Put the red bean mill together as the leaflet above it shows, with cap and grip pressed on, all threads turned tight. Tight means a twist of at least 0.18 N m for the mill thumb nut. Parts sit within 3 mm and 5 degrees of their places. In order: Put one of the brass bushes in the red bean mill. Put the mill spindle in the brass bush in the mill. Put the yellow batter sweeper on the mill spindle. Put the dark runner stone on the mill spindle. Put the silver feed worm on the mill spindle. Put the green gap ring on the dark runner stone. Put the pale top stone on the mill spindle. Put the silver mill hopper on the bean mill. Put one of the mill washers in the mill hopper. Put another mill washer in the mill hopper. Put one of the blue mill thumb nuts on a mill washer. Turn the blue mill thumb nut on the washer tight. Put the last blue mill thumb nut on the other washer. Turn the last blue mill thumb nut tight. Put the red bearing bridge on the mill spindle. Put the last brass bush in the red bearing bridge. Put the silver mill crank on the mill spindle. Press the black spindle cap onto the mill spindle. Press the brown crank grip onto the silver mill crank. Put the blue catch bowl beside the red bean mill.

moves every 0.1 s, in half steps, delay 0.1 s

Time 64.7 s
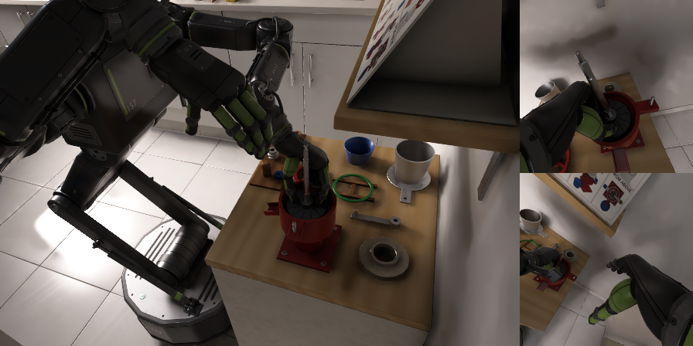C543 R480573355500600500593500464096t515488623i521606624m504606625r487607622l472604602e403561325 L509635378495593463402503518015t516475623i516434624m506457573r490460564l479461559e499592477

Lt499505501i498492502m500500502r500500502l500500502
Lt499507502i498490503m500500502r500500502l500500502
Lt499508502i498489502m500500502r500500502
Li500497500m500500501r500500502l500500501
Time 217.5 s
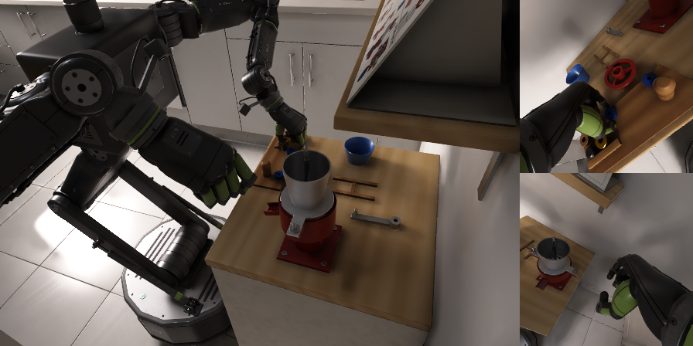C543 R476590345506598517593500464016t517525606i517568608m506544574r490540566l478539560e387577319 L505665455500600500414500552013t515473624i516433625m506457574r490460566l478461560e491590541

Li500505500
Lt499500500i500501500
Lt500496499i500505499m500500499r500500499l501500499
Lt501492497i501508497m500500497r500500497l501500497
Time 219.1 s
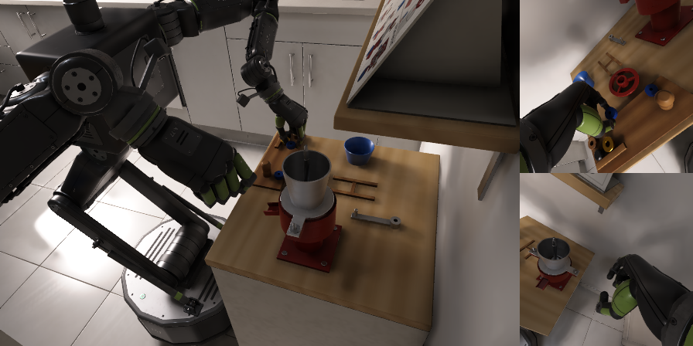C543 R476590345506598517593500464016t517525606i517568608m506544574r490540566l478539560e387577319 L506656452500600500414500552009t515470624i516437625m507456564r490459557l479459552e492586540

L516440417e533464420
L516438413r500498499l500499500
L518436411
L518438414498500499500
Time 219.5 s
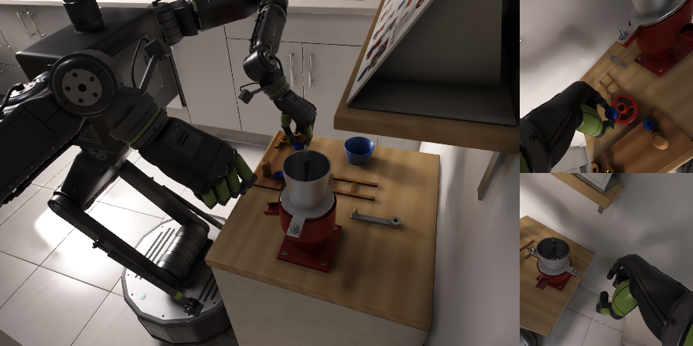C543 R476590345506598517593500464016t517525606i517568608m506544574r490540566l478539560e387577319 L510643434500600501414499552009t515470624i516437625m507455563r490458556l478458551e499579524

L517436416
L517436416e505464419
L519434417
L519432417
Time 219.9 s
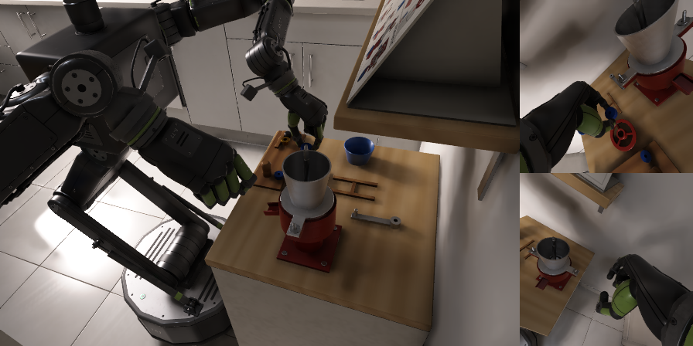C543 R476590345506598517593500464016t517525606i517568608m506544574r490540566l478539560e387577319 L514630415500600501414500552009t515470624i516437625m507455563r490457556l478458551e501572507

R498496503 L518434421
L516448435
L510468453
L506496475
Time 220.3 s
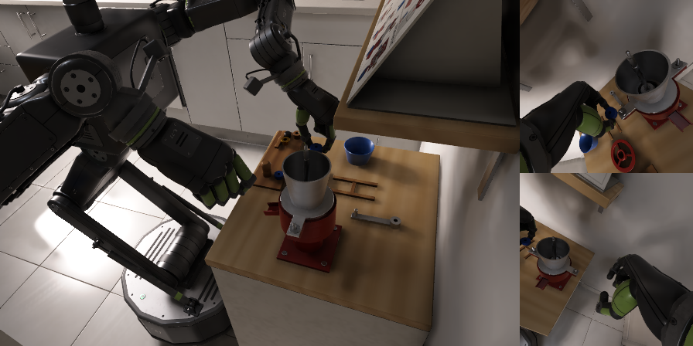C543 R476590345506598517593500464016t517525606i517568608m506544574r490540566l478539560e387577319 L517618399500600501414499552009t515470624i516437625m507455563r490457556l478458551e500567491

L501516491
L500520500
hold
hold
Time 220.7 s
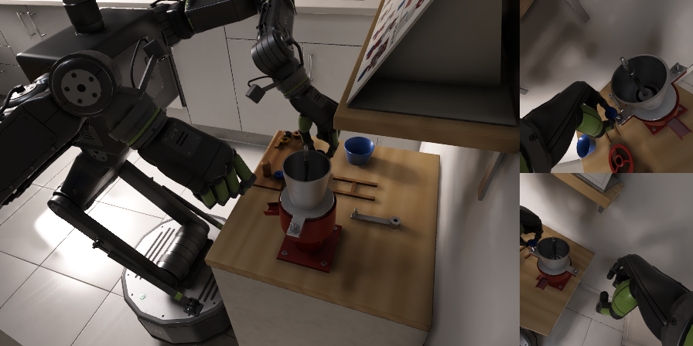C543 R476590345506598517593500464016t517525606i517568608m506544574r490540566l478539560e387577319 L518621397500600500414500552009t515470624i516437625m507455563r490457556l478458551e500568488

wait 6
L499498504
hold
hold
hold
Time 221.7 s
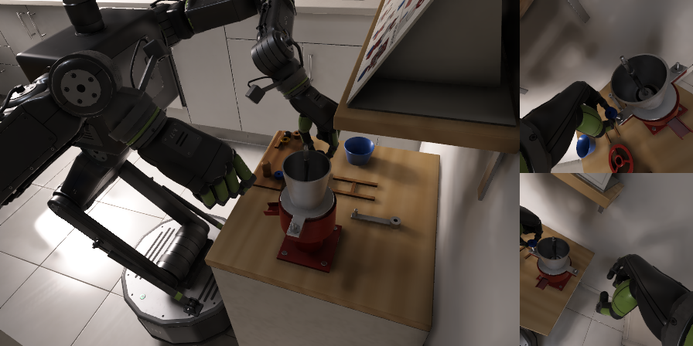C543 R476590345506598517593500464016t517525606i517568608m506544574r490540566l478539560e387577319 L518621397500600500414500552009t515470624i516437625m507455563r490457556l478458551e500568488

L498504506499500502500
L497510508496500505500
L498514506
L499514504e502506501
L498510503499500502500
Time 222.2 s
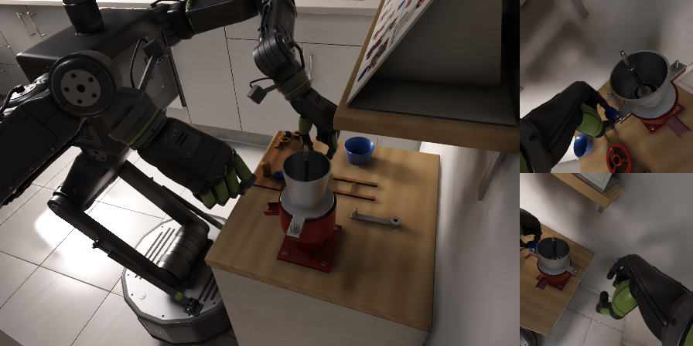C543 R476590345506598517593500464016t517525606i517568608m506544574r490540566l478539560e387577319 L517623398498600499414499552009t515470624i516437625m507455563r490457556l478458551e500570489

hold
L499498502
hold
hold
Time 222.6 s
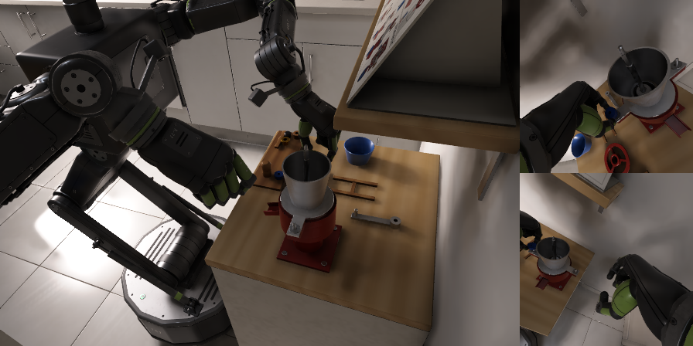C543 R476590345506598517593500464016t517525606i517568608m506544574r490540566l478539560e387577319 L517625398497600498414498552009t515470624i516437625m507455563r490457556l478458551e501570489

L499504502
L499510502
L498514503
L499512504t501493498i500507498
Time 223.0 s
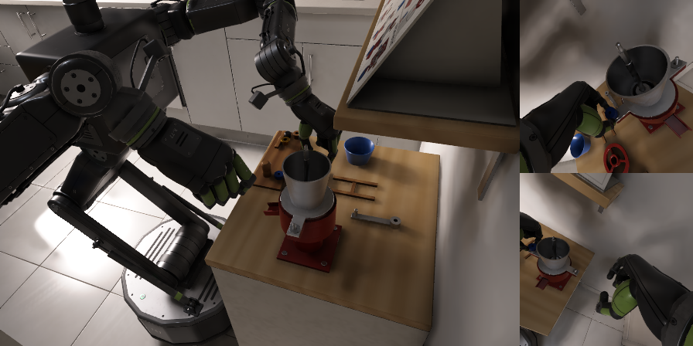C543 R476590345506598517593500464016t517525606i517568608m506544574r490540566l478539560e387577319 L517626397497600498414498552009t515470624i516437625m507455563r490457556l478458551e501571489

Lt500498499i500502499
L499500502t500501500i500499500
Lt500503500i501497500
Lt500505500i500495500
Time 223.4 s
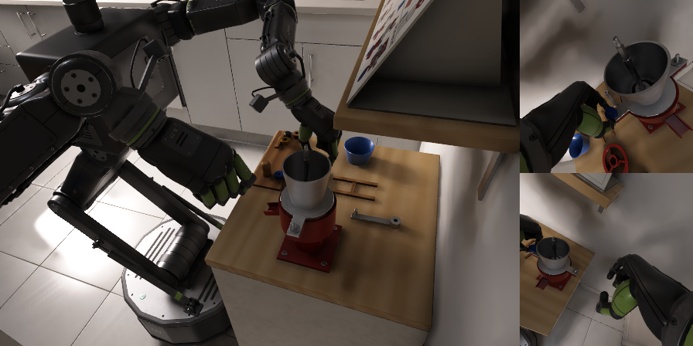C543 R476590345506598517593500464016t517525606i517568608m506544574r490540566l478539560e387577319 L517628397497600498414499552011t515472624i515436625m507455563r490457556l478458551e501572489

Lt500513500i500487500m500501505r500502504l501502503
Lt500510500i500489500m500502507l500501503
Lt500506500i500494500m500501508r500502507l500501504
Lm500500506r500500504l500501502
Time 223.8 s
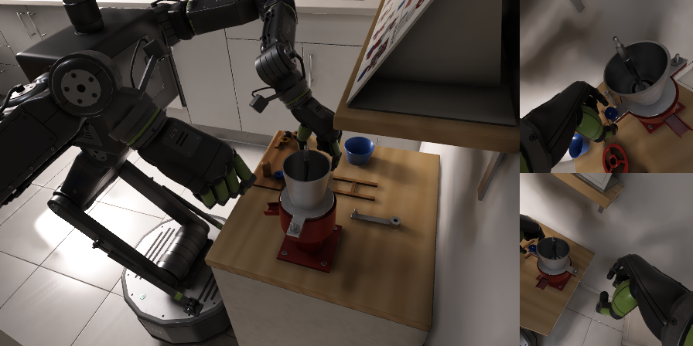C543 R476590345506598517593500464016t517525606i517568608m506544574r490540566l478539560e387577319 L517628397497600498414498552027t515482624i516424625m507457568r490459559l478459554e501572489

Lm500499504r500500504l500500502
L498498503500500497500r500500502l500500502
L496500505494500491500r500500502
L492502507490498483500m500500501r500500502l500500502
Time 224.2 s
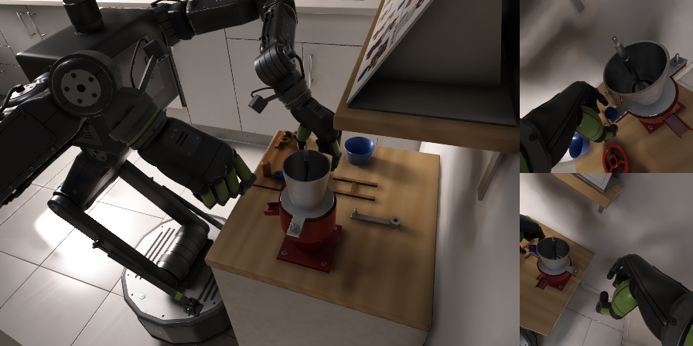C543 R476590345506598517593500464016t517525606i517568608m506544574r490540566l478539560e387577319 L517628397499600498414500552028t515483624i516424625m507456573r490459564l478460557e501572489

L490506507485498477500e502502514
L487506508483500473500r500501501l501500501e502504514
L488504506485500477500
L491504506489500482500l501501501
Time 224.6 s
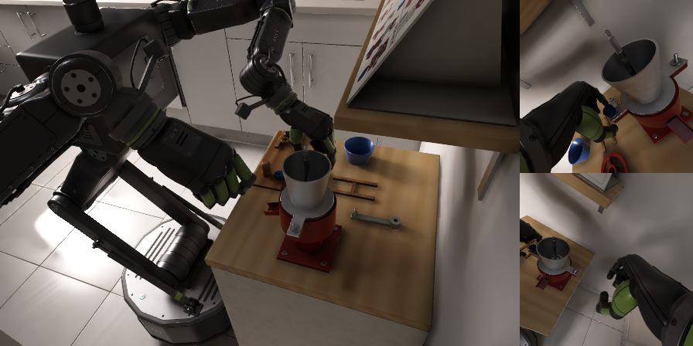C543 R476590345506598517593500464016t517525606i517568608m506544574r490540566l478539560e387577319 L516629398516598487416520550028t515483624i516424625m507456574r490460566l478460558e501573492

hold
hold
hold
hold
hold
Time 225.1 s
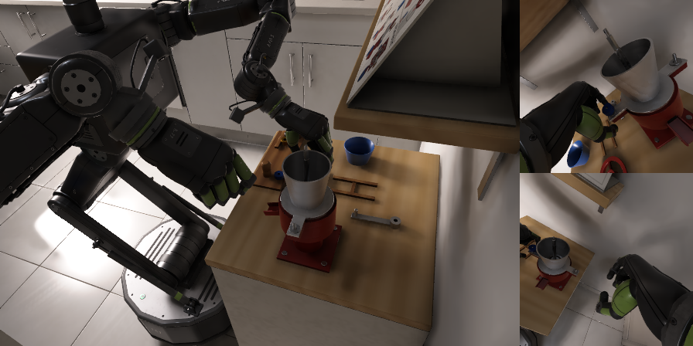C543 R476590345506598517593500464016t517525606i517568608m506544574r490540566l478539560e387577319 L516630398522596484417527549028t515483624i516424625m507456574r490460566l479461559e502574493

L489496505498500499500
L480496507
L473496500
L469498492499500502500i500503500
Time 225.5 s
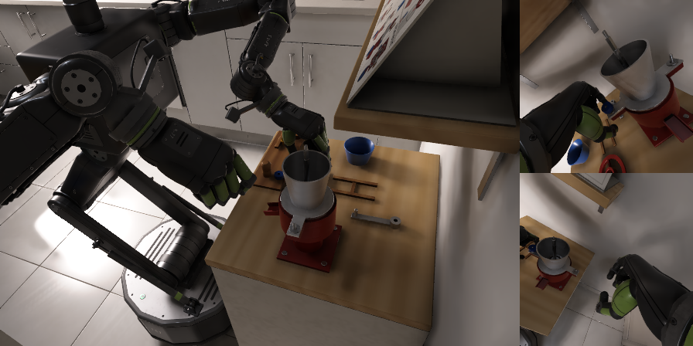C543 R476590345506598517593500464016t517525606i517568608m506544574r490540566l478539560e387577319 L514629399522596483417528549030t515483624i515420626m507456574r490460566l479461559e502574493

L462498497i500506500
L462498514i500509499e498492496
L473498530i500513499
L494498542i499514499
